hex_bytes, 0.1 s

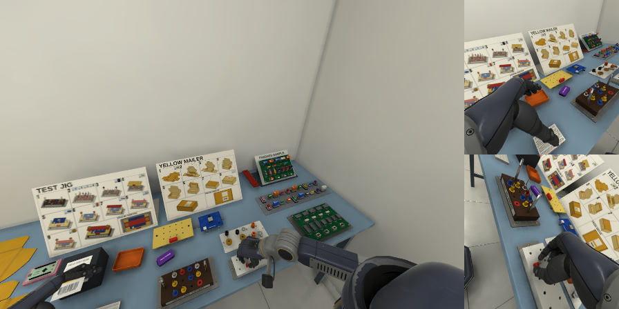R 57 671 288, 0 100 0, -89 0 46, 5, tips 15 33 124, 15 62 125, 6 44 75, -10 40 66, -21 39 59. L -415 567 161, 53 83 19, 6 19 -98, 96, tips 15 12 123, 21 -106 124, 4 -106 125, -13 -107 122, -28 -104 102. Base. Camera 715, 0 53 85, 100 0 0

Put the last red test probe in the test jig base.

7FF7FF807800800800FFF8008118008077ED800800800800800800800800800800800800800800800800000800800800800800800800800800800800800800800800800800800
